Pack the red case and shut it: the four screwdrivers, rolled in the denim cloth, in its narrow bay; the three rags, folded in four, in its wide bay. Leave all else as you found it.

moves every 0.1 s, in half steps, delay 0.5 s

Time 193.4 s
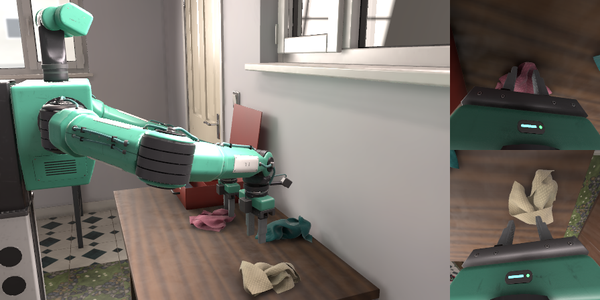C514 R520628507500600500548500412046e470549432 L502651609500600500535500406034e431586669

R484500541500476500500e522498527 L489462507500530500500
R484500544498476499500e525496532 L488468505500530500500
R484500547500474497496 L486472507500530500500
R484502544500472500500 L486480507500532500500e498482512
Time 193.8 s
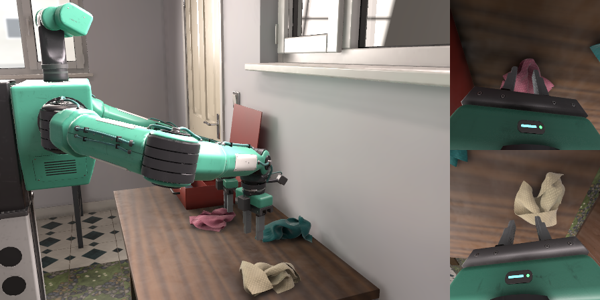C514 R518628513500600500558500418043e472549435 L501646609500600500523500403034e431584672

R484502544500472500500 L485488506500534500500e498484512
R483502545500474500500 L485494506500534500500
R483504545500472500497 L484498507500534500500
R483504545500470500500 L484498507500534500500
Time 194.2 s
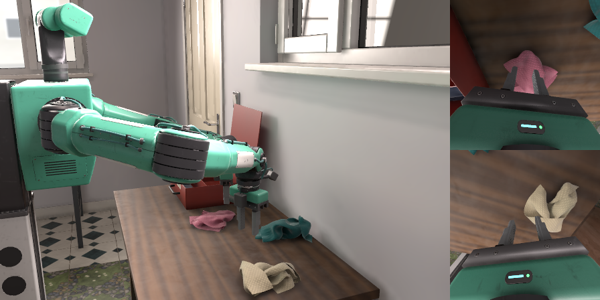C514 R515628522500600500572500430043e477549441 L499638610500600500499500400034e431579675

R481504544500472500500 L482498506500536500500
R481502544500472500500 L479498506500536500500
R484502544500470500500 L479500506500534500500
R484504544501470498500e519500540 L479500506500536500500
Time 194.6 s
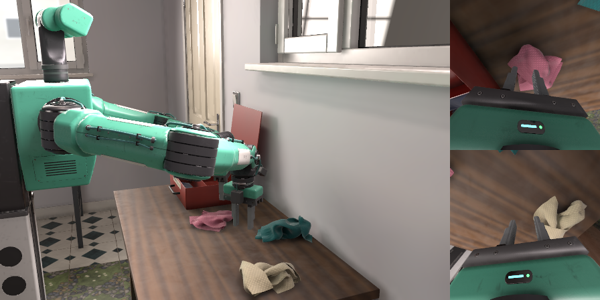C514 R512629532500600500585500447039e481550448 L496635612500600500474500404034e430576678

R482504543501472498497 L479500506500536500500
R484504541500472500500 L479500506500534500500
R485506540500470500500 L478500505500536500500
R485508540500470500500 L476500503500536500500e492490512
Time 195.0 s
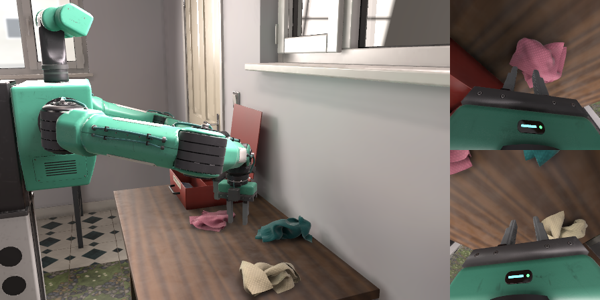C514 R508630542500600500595500468036e485551455 L492635613500600500448500414034e428575681

R482508540500472500500 L475502505500536500500
R483508538500472500500 L476502506500534500500
R485508537500472500500 L475504505500534500500
R486508535500472500500 L473504504500534500500
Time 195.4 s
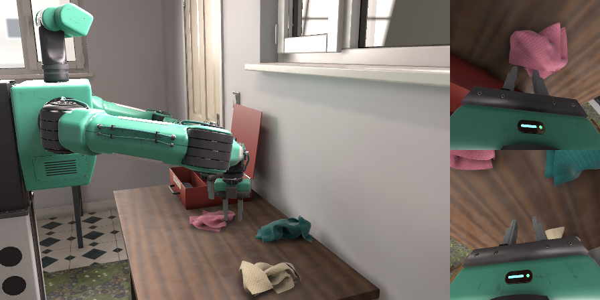C514 R505632551500600500599500490033e489552463 L488636614500600500427500432034e426574683

R484510534500472500500 L473504504500532500500
R484510534500474500500e509504536 L476504503500532500500
R486510532501474498500e507504535 L476506503500532500500
R487508531501474498500e505508531 L475506502500532500500
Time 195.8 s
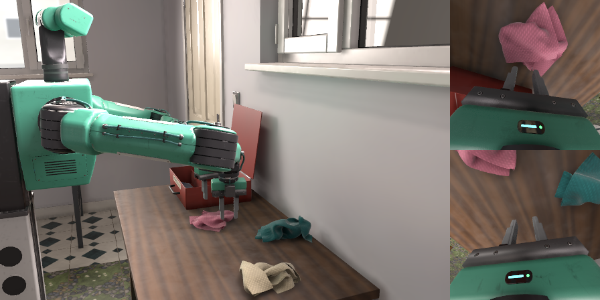C514 R502634560500600500599500513033e492553472 L483636615500600500411500455034e423573686

R487510528500476500500e505506531 L475508502500530500500
R488510527500476500500 L475508502500528500500
R488510527500476500500 L475508502500528500500
R488510524500478500500 L475508502500526500500
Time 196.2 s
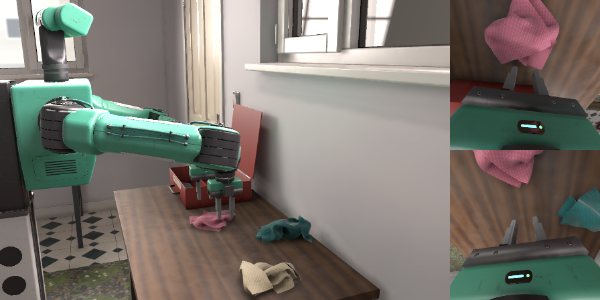C514 R499637568500600499594500534033e494555480 L478638616500600500402500479034e421572689

R489508519500482500500 L479506500500524500500
R492504512500490500500 L487502500500514500500
hold
L498500499500500500500
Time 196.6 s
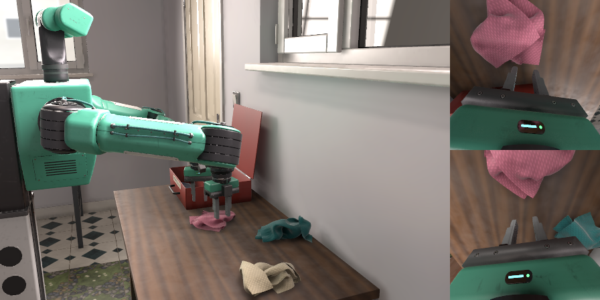C514 R496639575500600500586500551033e495556487 L473640617500600500400500503034e418572691

hold
hold
hold
R500498497
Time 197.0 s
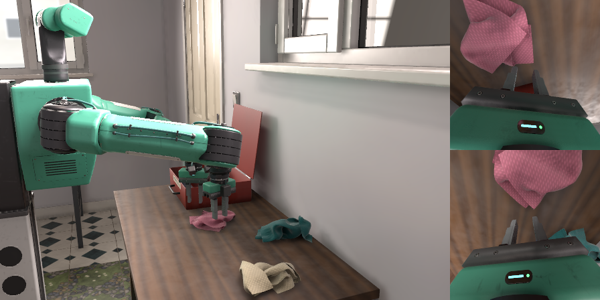C514 R494641579500600499578500562033e495557491 L468641617500600500402500519034e416572693

hold
hold
hold
R493500496501488498500 L498508496500496500500
R485502496501476498500 L497518495500490500500
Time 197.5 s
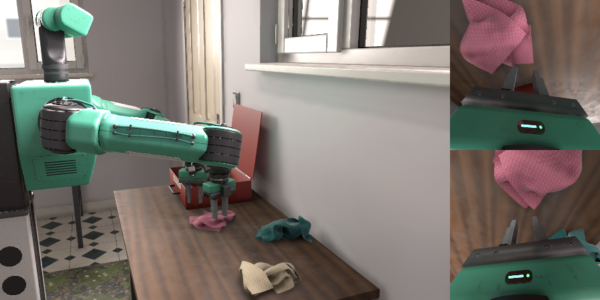C514 R494641579500600500578500562033e495557491 L468641617500600500402500519034e416572693

R484506494500470500500 L497522495500488500500
R485508496500468500500 L495520496500488500497e502508494
R485512496500468500500 L495520496500488500497
R487514497500468500497 L497520495501486498500
R490516497500466500500 L497518495500486500500
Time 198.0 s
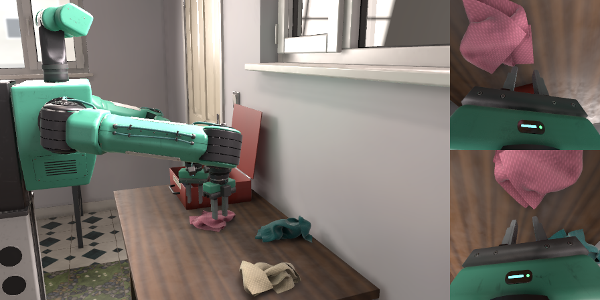C514 R494641579500600500576500565033e495557491 L468642617500600500402500518034e416573693

R491516498500466500500e501502508 L497516497500486500500
R494520498500472500500e501502508 L498514499500488500500
R496524499500478500500 L498510499500492500500
R498530499500488500500 L498506499
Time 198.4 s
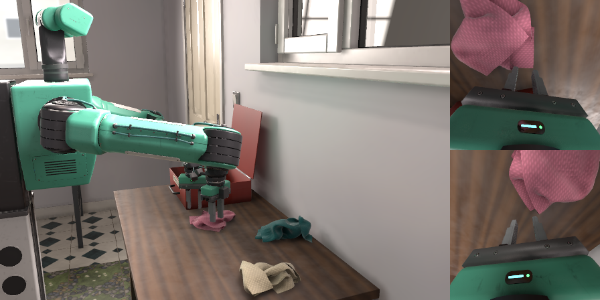C514 R491644578500600500558500581033e495558490 L468647616500600500400500509031e416575692

R500532500 L497506500
R499524504 L497506500
R502510510 L498506499
R506502521 L498506499
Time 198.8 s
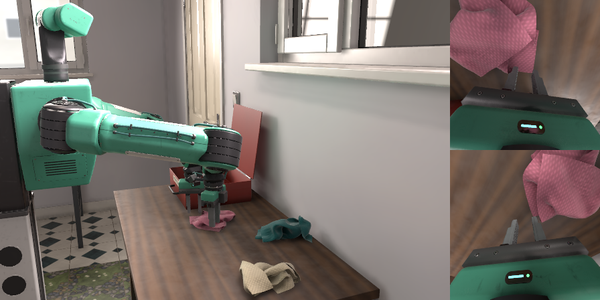C514 R490648577500600500537500593030e495559491 L468651615500600500400500498031e416578691

R508500531 L498504499
R510498532 L497504500
R508498528 L497504500
R503500518 L498504499
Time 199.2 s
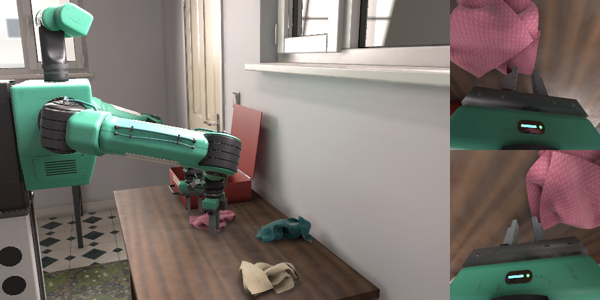C514 R489655578500600500531500595030e495562493 L468653615500600500400500497031e416579690

R501502508 L498504499
R499504502 L498502499
R498504499 L498500499
L498500499
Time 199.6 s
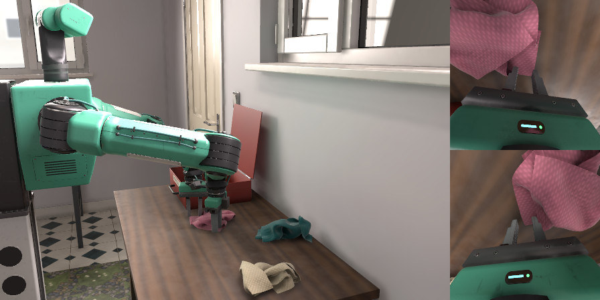C514 R492655584500600500532500595030e495564499 L468655615500600500400500497031e416580690

hold
hold
L498500499
L498502499
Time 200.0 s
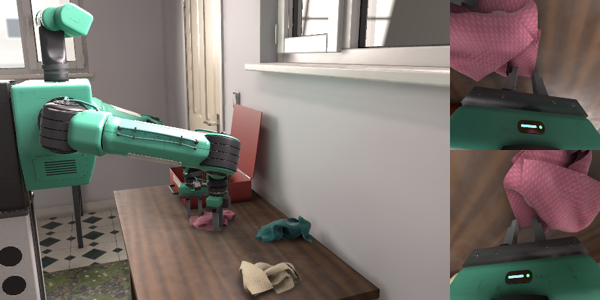C514 R492656587500600500532500595030e494564501 L468656615500600500400500497031e416580690

hold
L498502499
hold
hold
R498500499500500500492 L498502499500500500491
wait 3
R498500499500500500492 L497502500500500500493
hold
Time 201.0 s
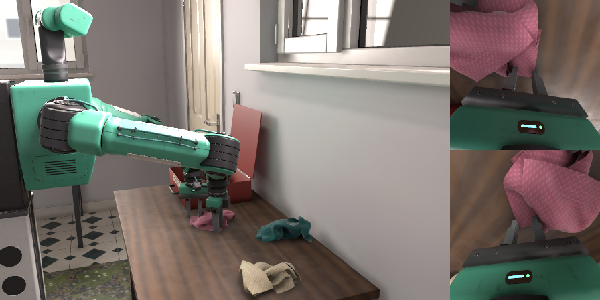C514 R492656586500600500532500595030e494565501 L468656615500600500400500497031e416581690

hold
hold
R498500499499500502494 L498502499500500500493
hold
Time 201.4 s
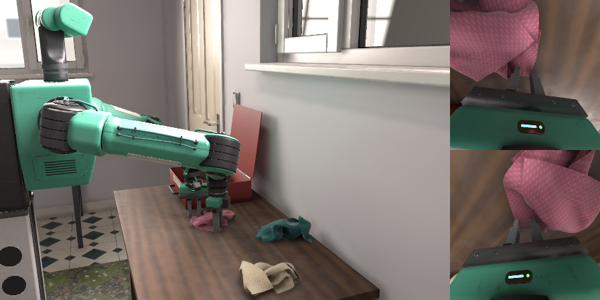C514 R492656587500600500532500595022e494565501 L468656615500600500400500497022e416581690

R498500499500500500500
hold
R498500499500500500495 L497502500500500500495
hold
hold
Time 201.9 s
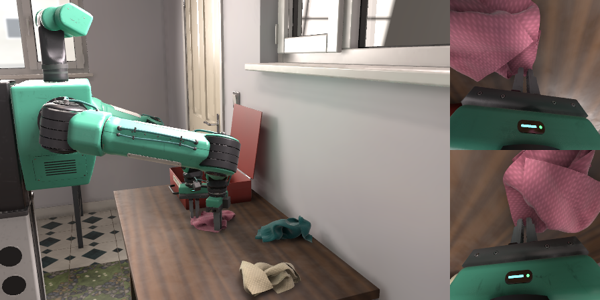C514 R492656586500600500532500595007e494565501 L468656615500600500400500497008e416581690

hold
hold
hold
hold
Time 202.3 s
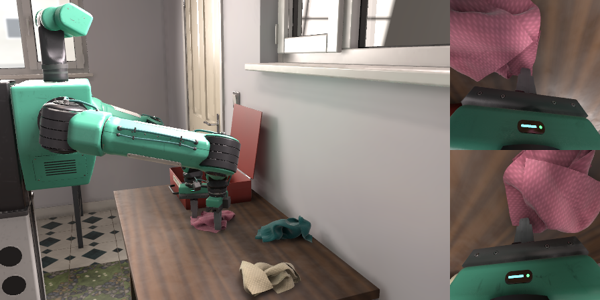C514 R492656586500600500532500595000e494565501 L468656615500600500400500497000e416581690

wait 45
R497496500500500500507 L498498499502500501507
R494492500500500500509 L497494500500500500509
R493492499501500498500 L496492499501500496500
R491494495504500498500 L493494499501500493504
R489496483507500498500 L490498499499500492500
R489498475507500498504 L490502499499500492500
R493502481507500498500 L494504498
R498504490506500500505 L497506497501500498512
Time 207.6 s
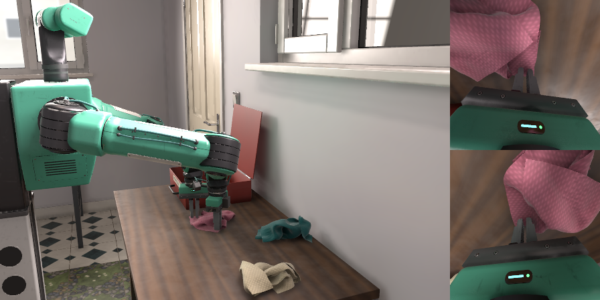C514 R492656587500600500532500595008e494564501 L468656615500600500400500497008e416581690

R498504496503500500500 L503504500
R499504502501500498513 L506502500500500500511
R501502508e502494513 L511502499
R504498514500500500513e502498520 L513502500500500500511
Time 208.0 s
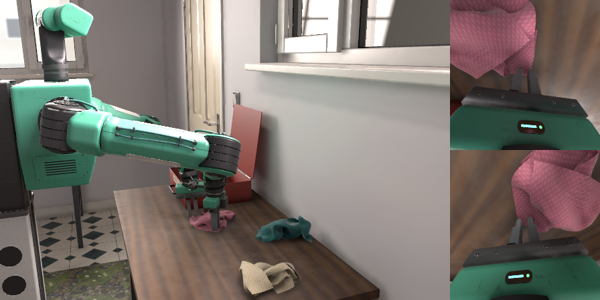C514 R490655584502600504532496595012e494564496 L466655615506600500400506497012e413581692

R504498517e500504518 L516502500
R504498514500500500505 L513502500
R502496510497500500500 L508502499499500502500
R500498506494500500500 L503502500499500504500
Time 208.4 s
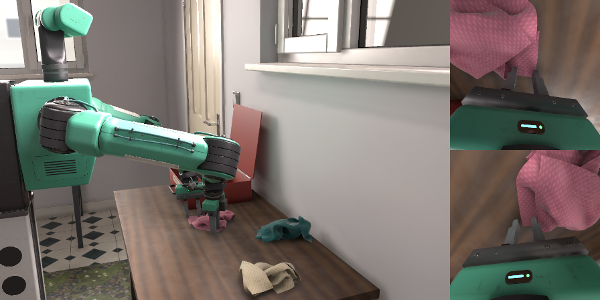C514 R490656582502600507532493595030e494565494 L467656615507600500400507497035e414581691

R500500503492500504500 L500504500499500507500
R500502500492500504500 L500504500501500508503
R498500499494500500500
R498500499497500500500
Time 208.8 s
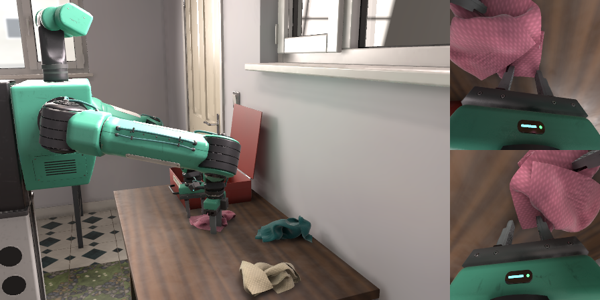C514 R491656586502600507531493595048e494565497 L470656615506600500400506497046e415581690

L498502499500500500497
hold
hold
hold
